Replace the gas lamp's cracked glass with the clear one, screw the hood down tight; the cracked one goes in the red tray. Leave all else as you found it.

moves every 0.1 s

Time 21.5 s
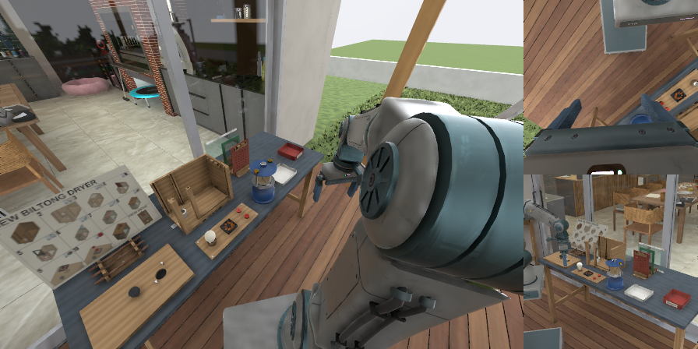C541 R557610348500600500402500482110e531523269

hold
B500500497
B501500490
B503500478
B504500466
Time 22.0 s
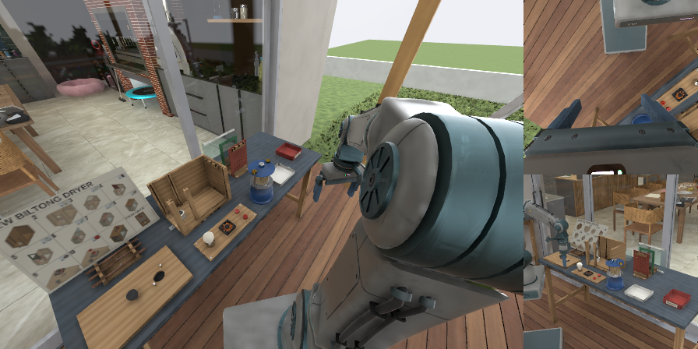C541 R557610348500600500402500482110e531522270

R501500500 B505500455
B506500446
B507500438
B508499431
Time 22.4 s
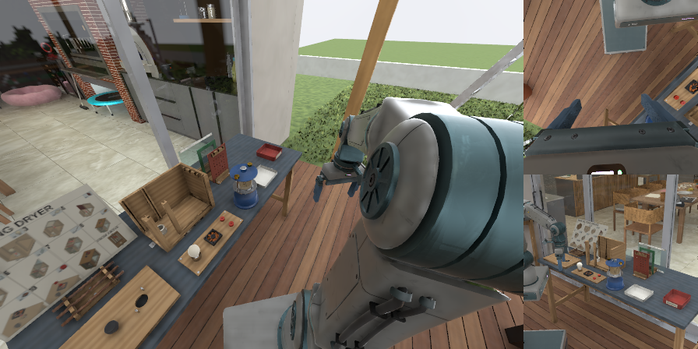C541 R557610348500600500402500482110e531523269

B508499425
R501500500 B509499420
B509499417
B510499414
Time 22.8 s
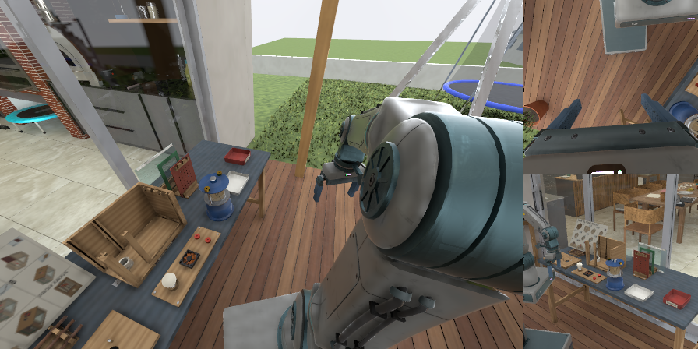C541 R558610348500600500402500482110e531523269

B510499414
B510499415
B509499418
B509499422
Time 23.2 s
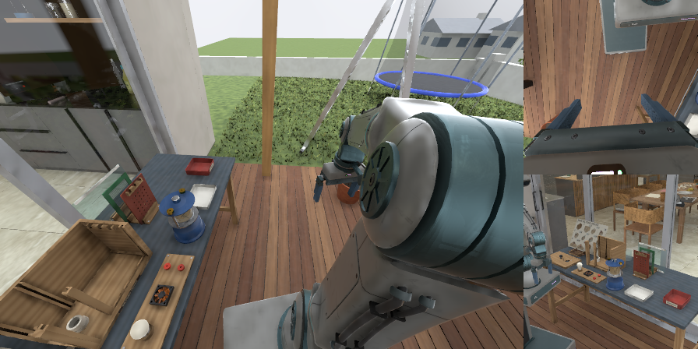C541 R558610348500600500402500482110e531523269

B508499427
B508499434
B506499442
B505499452
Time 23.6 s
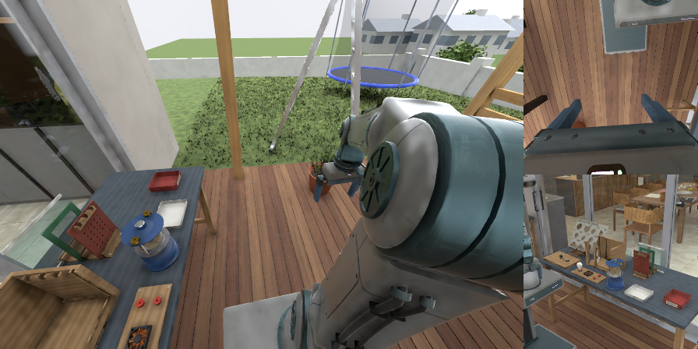C541 R558610348500600500402500482110e531523269

R499500500 B504500462
B504500472
B502500482
B502500492
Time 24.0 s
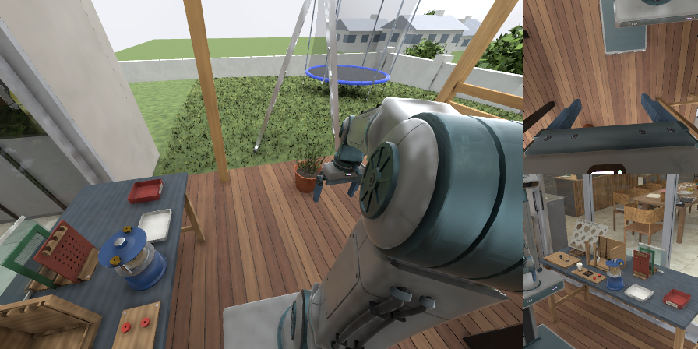C541 R557610348500600500402500482110e531523269

R499500500 B505500499
B514500501
B525500501
B536500501
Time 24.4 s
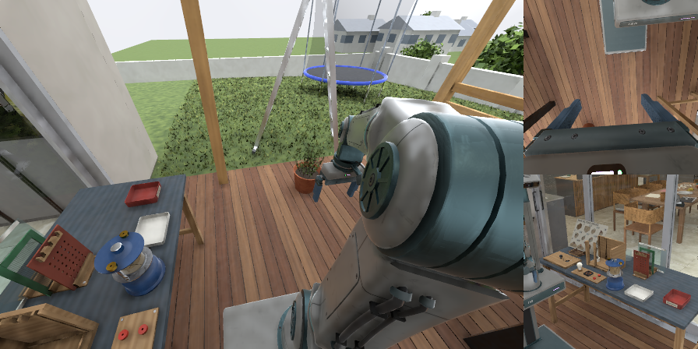C541 R557610348500600500402500482110e531523270

R500500501 B545500502
B553500502
B560500502
B565500502
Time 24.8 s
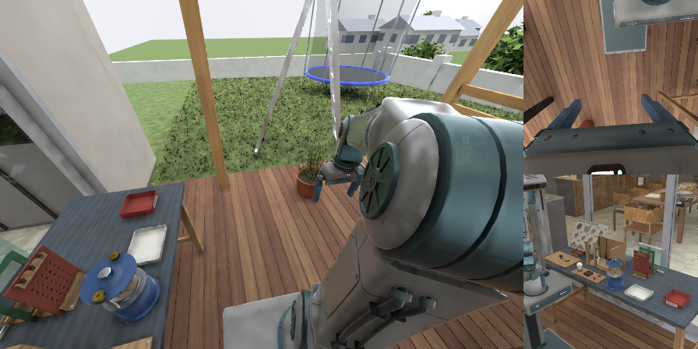C541 R557609348500600500402500482110e531523270

B569500502
B571500501
B573500501
B573500500
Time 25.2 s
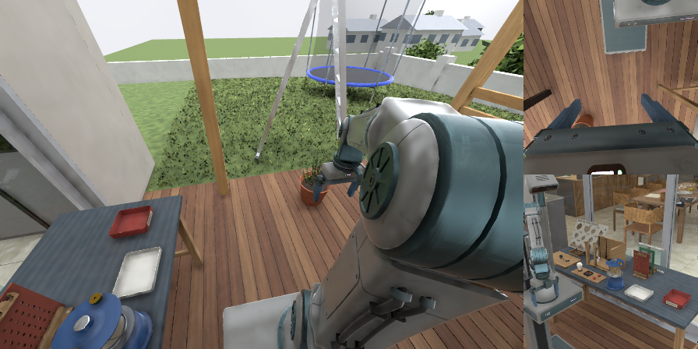C541 R557610348500600500402500482110e531523269

B571500500
B567500500
B561500501
B555500501
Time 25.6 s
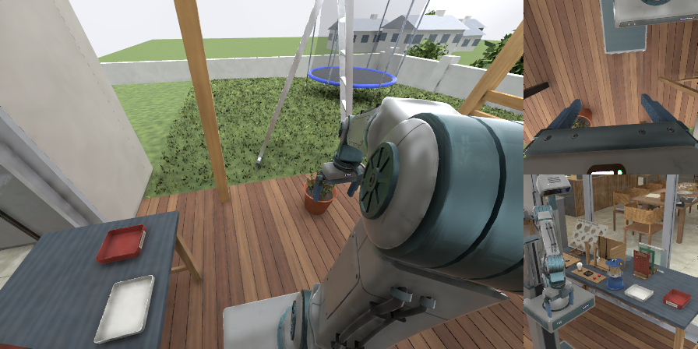C541 R557610348500600499402500482110e531523269

B548500500
B540500500
B530500500
B519500500
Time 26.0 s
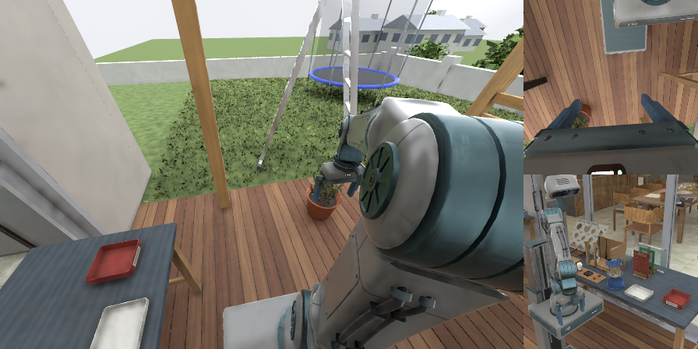C541 R557610348500600499402500482110e531523269

B509500500
B503500502
B501500508
B502500516
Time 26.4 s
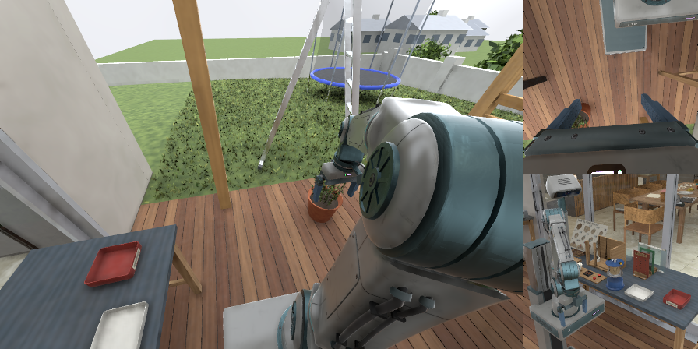C541 R557610348500600500402500482110e531523269

B504500524
B506500532
B508500539
B509500547
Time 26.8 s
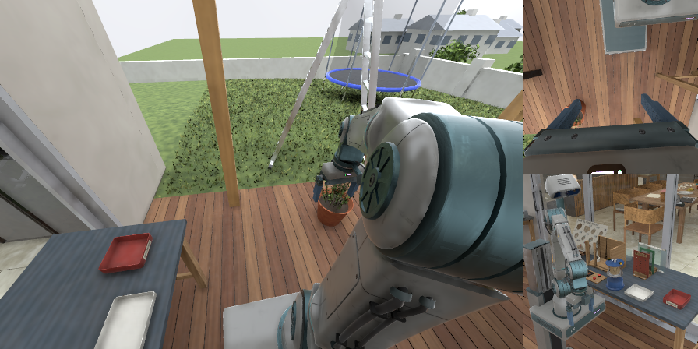C541 R557610348500600500402500482110e531523269

R499500500 B510500553
B511501560
B513501565
B513501571
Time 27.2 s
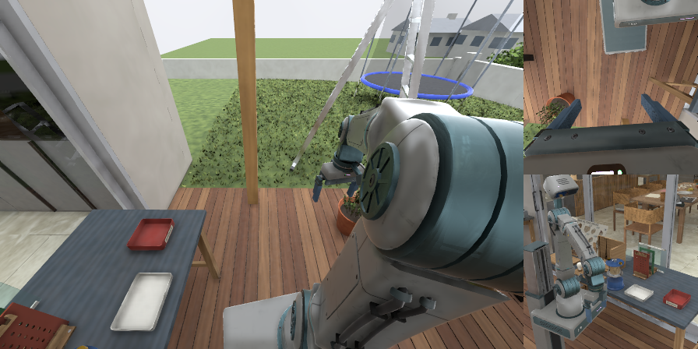C541 R557610348500600500402500482110e531523269

B514501575
R500500500 B515501580
B516501583
B516501586
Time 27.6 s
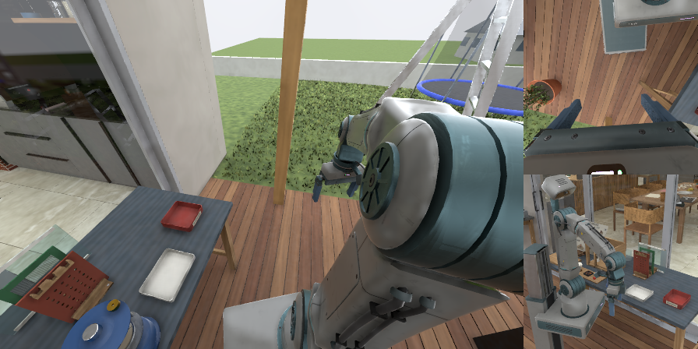C541 R557610348500600500402500482110e531523269

B516501589
B517502591
R499500500 B517502592
B517502592
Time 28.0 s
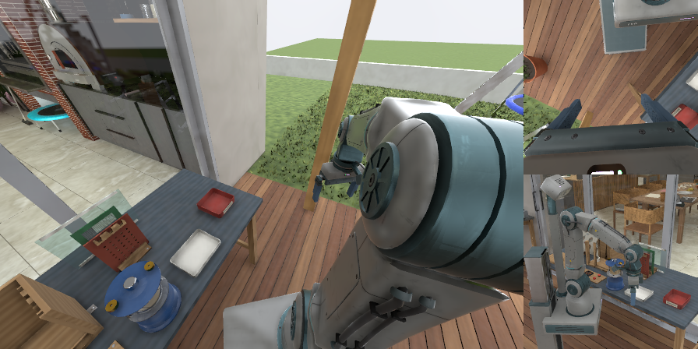C541 R557610348500600500402500482110e531523269

B517502590
B517502589
B516502587
B516502585
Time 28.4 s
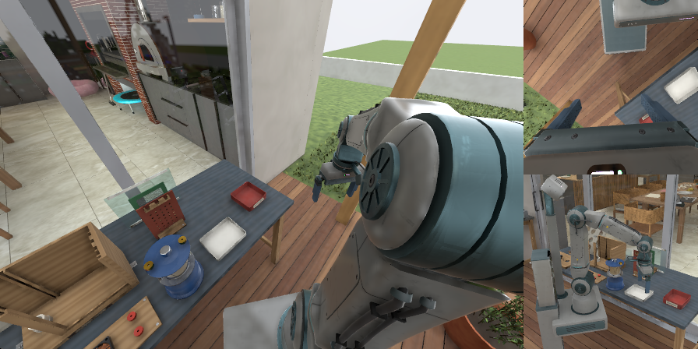C541 R557610348500600499402500482110e531523269

B515502581
B515502577
B514501572
B513501568
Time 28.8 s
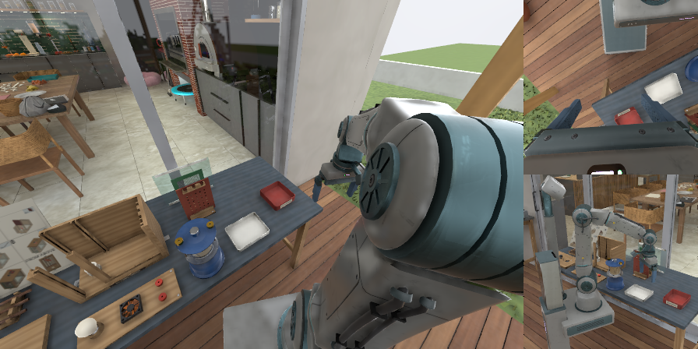C541 R557610348500600500402500482110e531523269

R501500500 B511501563
B510501558
B510501551
B509501544
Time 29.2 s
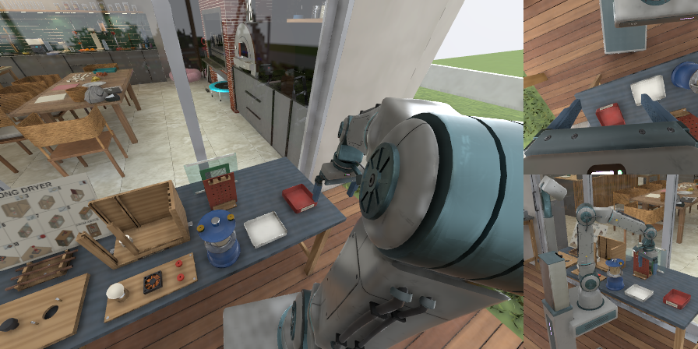C541 R557610348500600500402500482110e531523269

B507501537
B505501530
B504501523
B503501516
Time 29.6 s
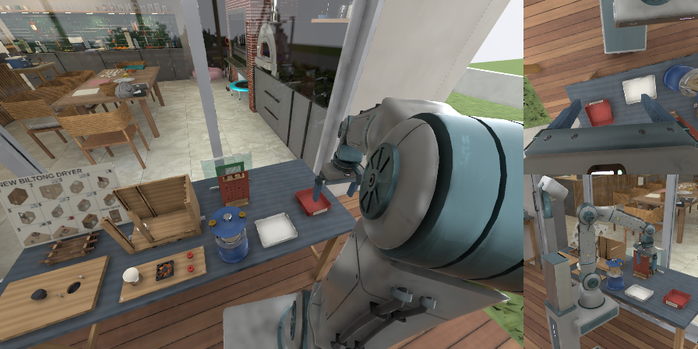C541 R557610348500600500402500482110e531523269

R501500500
hold
hold
hold
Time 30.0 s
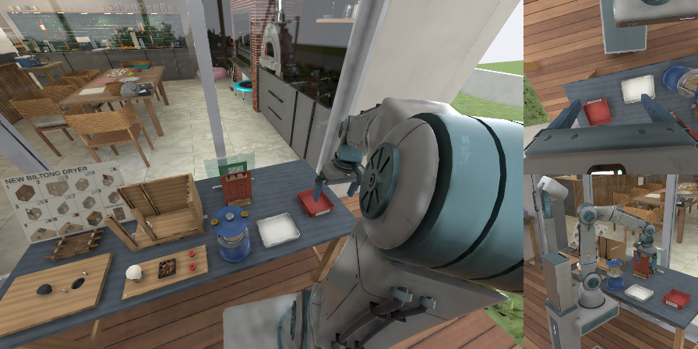C541 R557610348500600500402500482110e531523269

B500500500
B500500502
B500500508
B500500516
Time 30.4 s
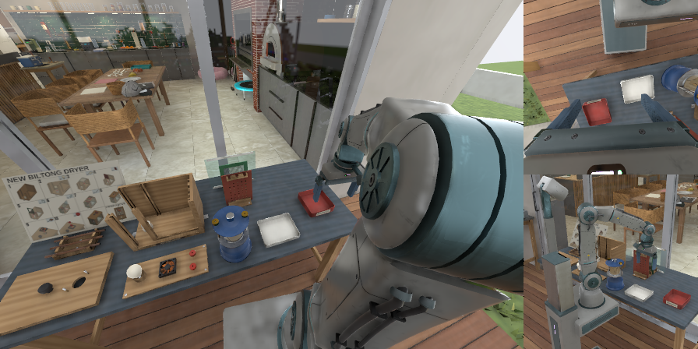C541 R557610348500600500402500482110e531523269

B500500525
B500500531
B500500538
R499500500 B500500544
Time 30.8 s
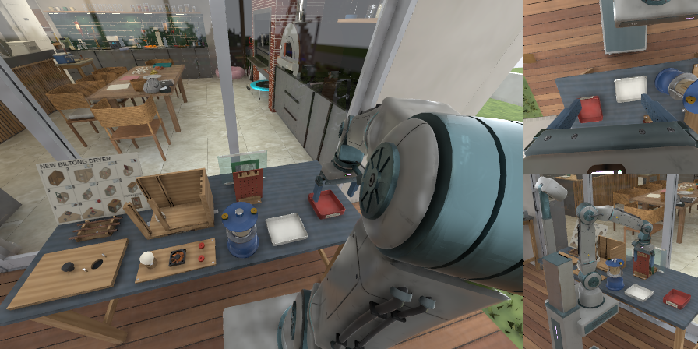C541 R557610348500600500402500482110e531523269

B500500551
B500500557
B500500563
B500500568
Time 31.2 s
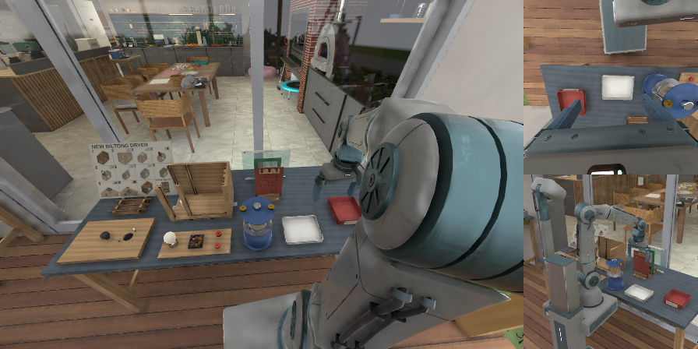C541 R557610348500600500402500482110e531523269

B499500572
B499500577
B500500581
B500500585
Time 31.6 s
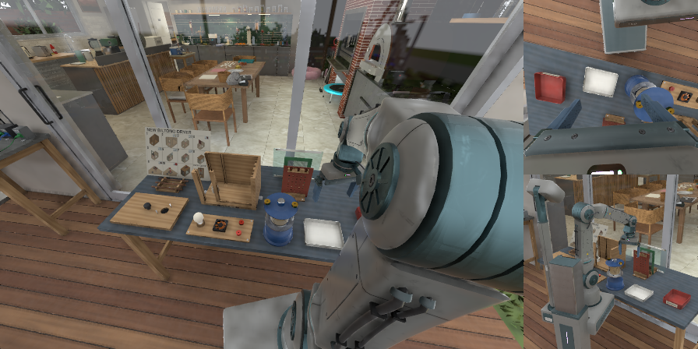C541 R557610348500600500402500482110e531523269

R499500501 B500500587
B499500589
B499500590
B499500591
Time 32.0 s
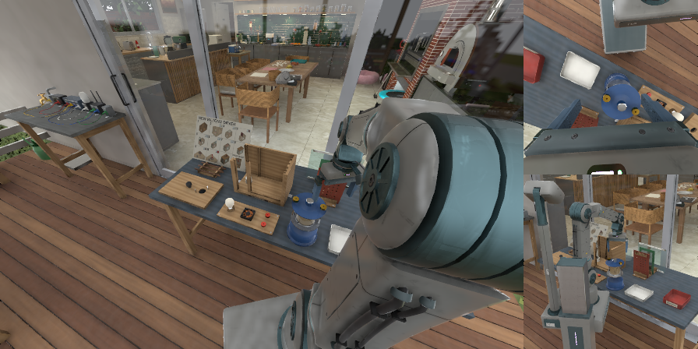C541 R557610348500600500402500482110e531523269

B500500591
B500500591
B500500589
B499500587
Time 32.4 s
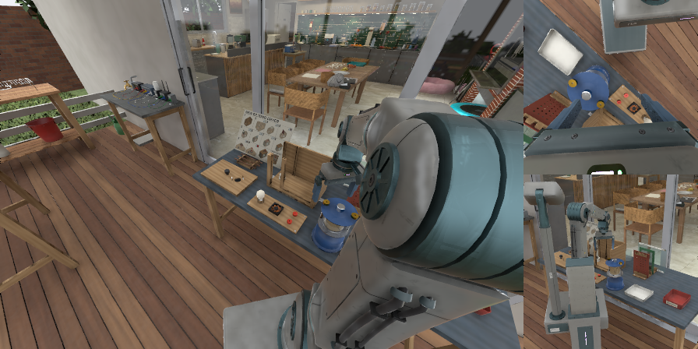C541 R557610348500600500402500482110e531523269

B499500585
B500500582
B500500578
B500500573
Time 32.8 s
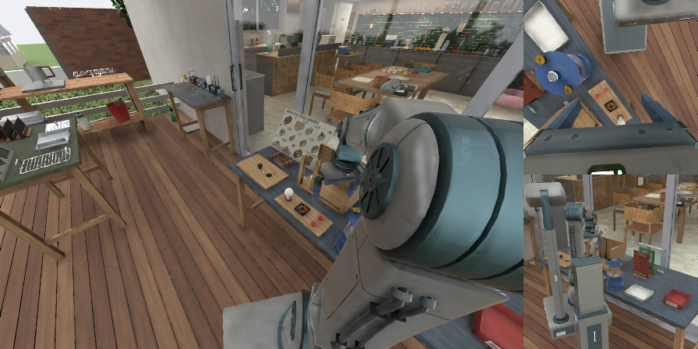C541 R557610348500600499402500482110e531523269

B499500568
B500500564
R501500500 B500500558
B500500551
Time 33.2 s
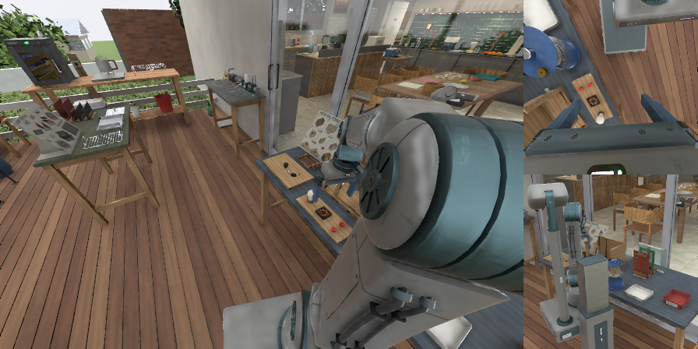C541 R557610348500600500402500482110e531522269

B499500544
B499501538
B500501531
B500501524
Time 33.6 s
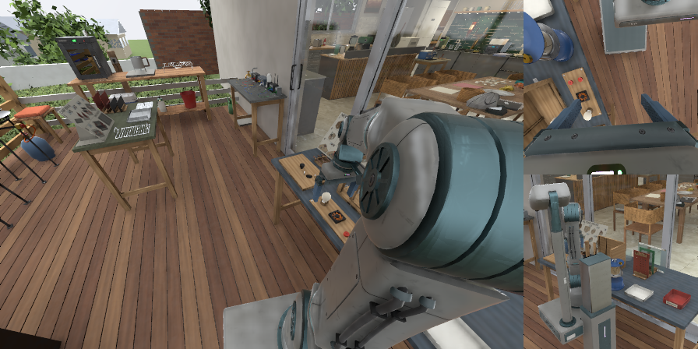C541 R557610348500600500402500482110e531523269

B500501516
R501500499 B500501509
B503501503
B513501500
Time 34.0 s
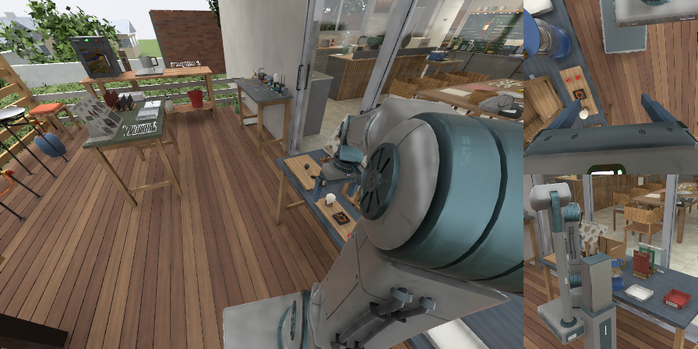C541 R557610348500600500402500482110e531523269

R500500501 B527500498
B541500496
B552500493
B561500495
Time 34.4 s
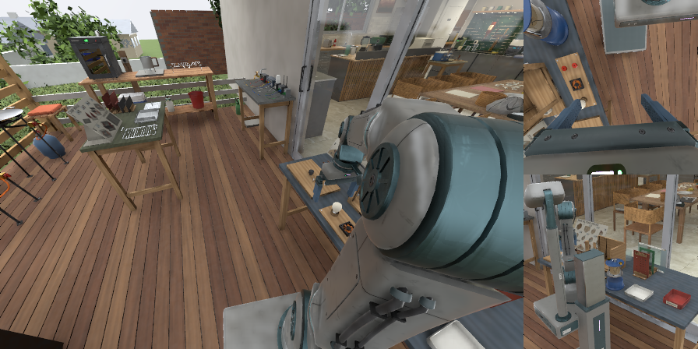C541 R557610348500600500402500482110e531523267

B565499495
B565499496
B562499497
B555499499
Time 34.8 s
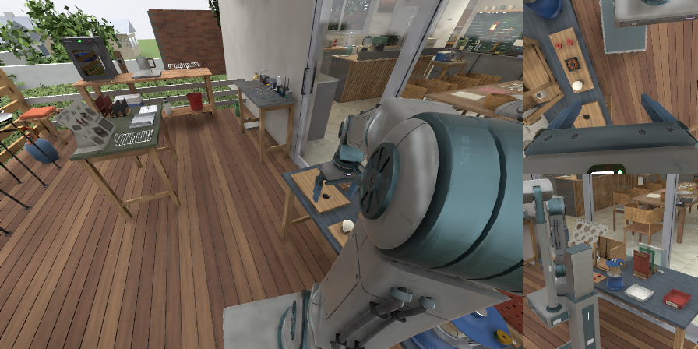C541 R557610348500600500402500482110e531523266

B545499499
B532499499
B518499500
B506499499
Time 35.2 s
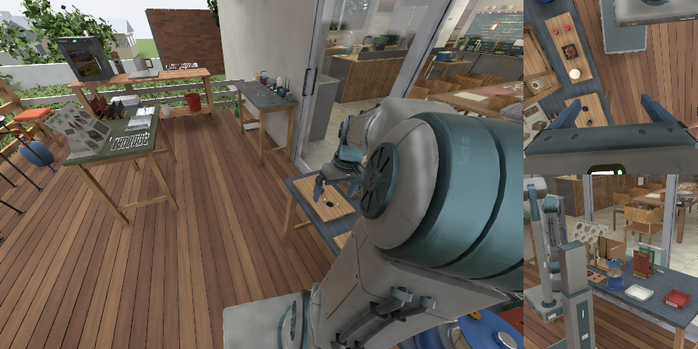C541 R557610348500600499402500482110e531523269

B500499495
B500499488
B502499480
B504499472
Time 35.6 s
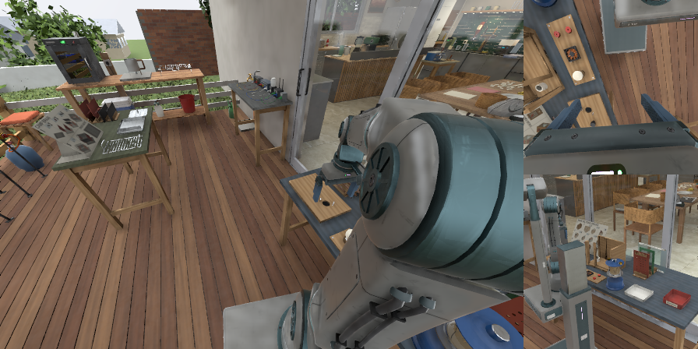C541 R557610348500600500402500482110e531523269

R501500500 B504499464
B504499456
B505499450
B506499444
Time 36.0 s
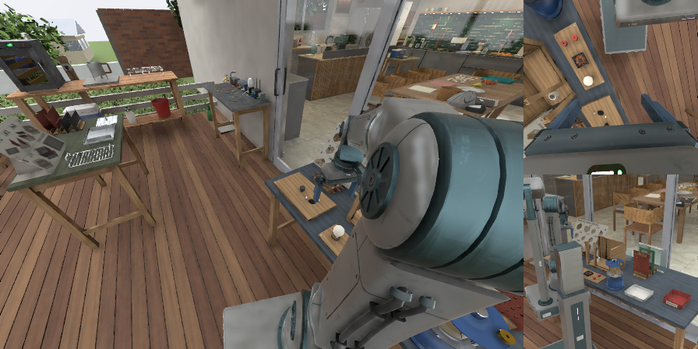C541 R557610348500600500402500482110e531523269

B506499439
B507499434
B507499429
B508499424
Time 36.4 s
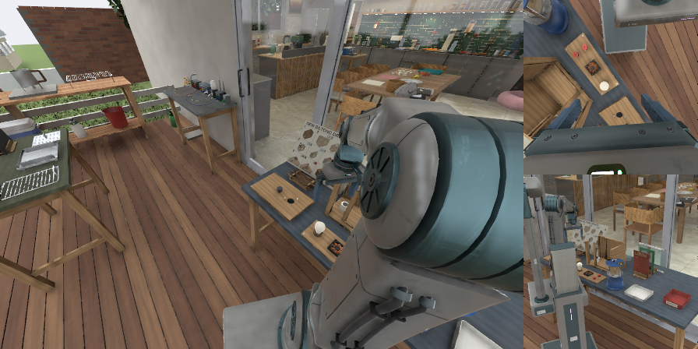C541 R557610348500600500402500482110e531522269

R501500500 B508499420
B508499417
B508499415
B508499413
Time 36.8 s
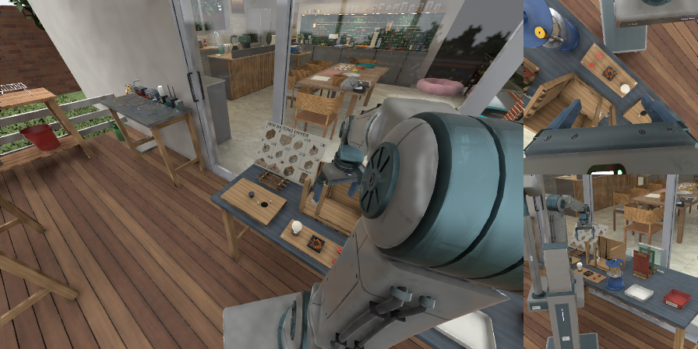C541 R558610348500600500402500482110e531523269

B509498411
B509498410
B509498411
B508498413
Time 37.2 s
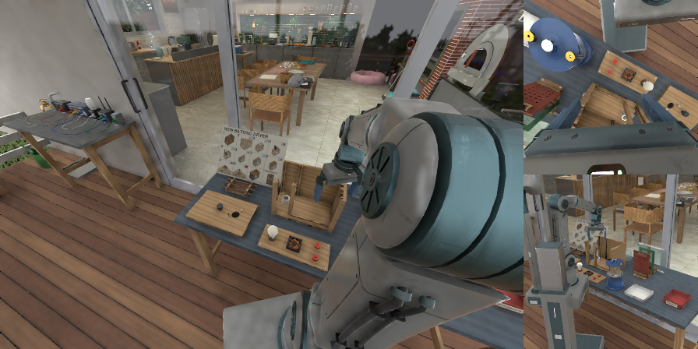C541 R558610348500600500402500482110e531523269

B508498413
B508498414
B508498417
B507498421
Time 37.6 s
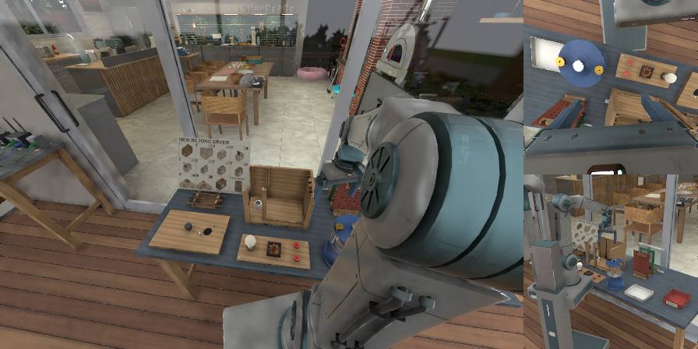C541 R558610348500600500402500482110e531523269

B507498425
B507498428
B506498433
B505498439
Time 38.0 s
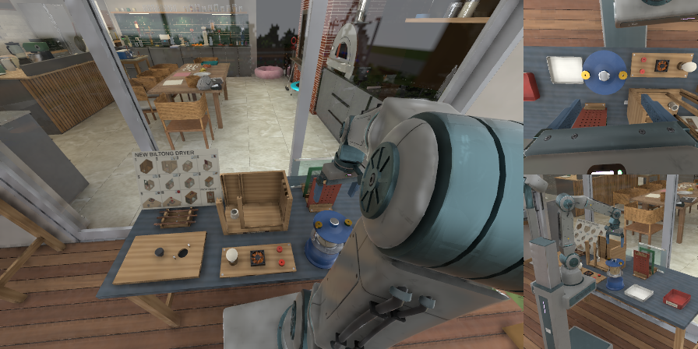C541 R558610348500600499402500482110e531523269

B505498444
B504498449
B504498456
R499500500 B503498463
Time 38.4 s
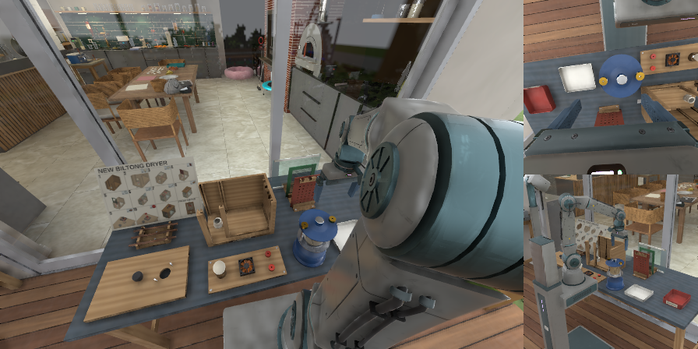C541 R558610348500600500402500482110e531523269

B502498469
B501498477
B501498484
R499500500 B501498491
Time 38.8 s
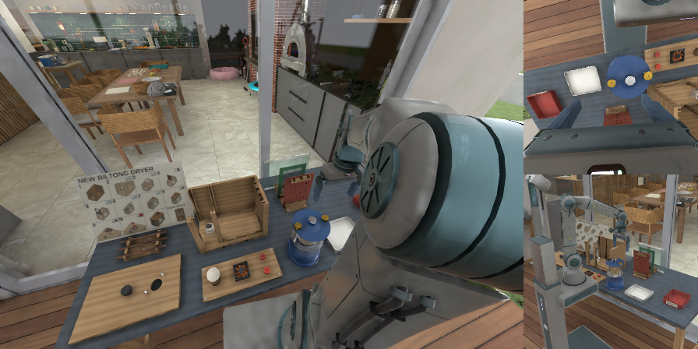C541 R557610348500600500402500482110e531523269

hold
hold
hold
hold
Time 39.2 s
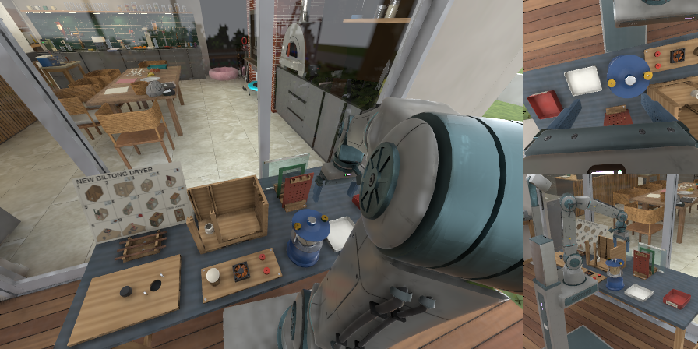C541 R557610348500600500402500482110e531523269

R497502499500511500496 B500500500
R493504497500523500487
R488507496500537500500
R486508495500546500492
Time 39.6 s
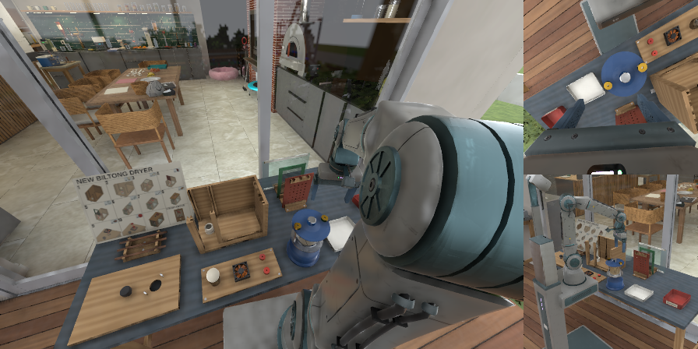C541 R554612347500600499402500519089e531522268

R484509495500552501500
R484509494500553501491
R484510494500553500500
R484510494500553500491
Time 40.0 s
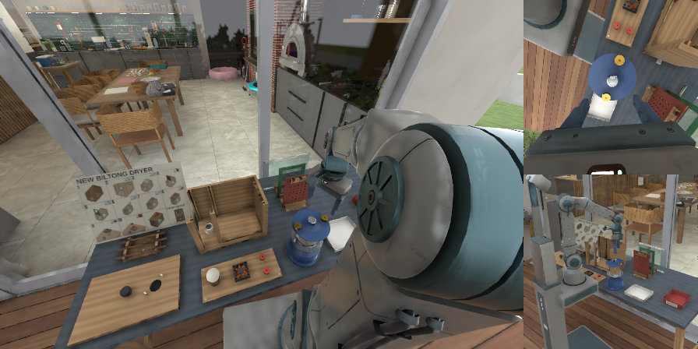C541 R547616345500600500441500580071e529523266

R484509494500554501500
R484509494500554501492
R484509494500554500500
R483509494500553500491
